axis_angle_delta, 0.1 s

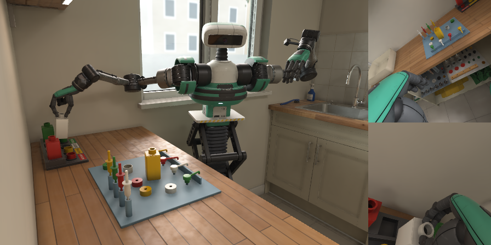R 132 -784 191, -8 -18 -98, -1 -98 18, 18, tips 16 29 124, 24 62 126, 6 62 125, -10 42 56, -22 42 51. L 298 236 337, 0 0 -100, -46 89 0, 96, tips 15 12 123, 21 -106 124, 4 -106 125, -13 -107 122, -28 -104 102. Base. Camera 1295 -510 438, -94 23 -26, 24 97 0

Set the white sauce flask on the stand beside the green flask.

right position: -2.7 -3.5 -1.5; rotation: -0.29 -0.07 -0.96 5.9; gripper: 0.3; thumb: 0.3 2.7 -1.0; index: -0.3 -1.5 -0.5; middle: 0.0 -1.3 -0.6; ring: 0.0 0.0 0.0; little: 0.0 0.0 0.0
left position: 0.1 0.0 0.0
base: 0.0 0.0 0.0
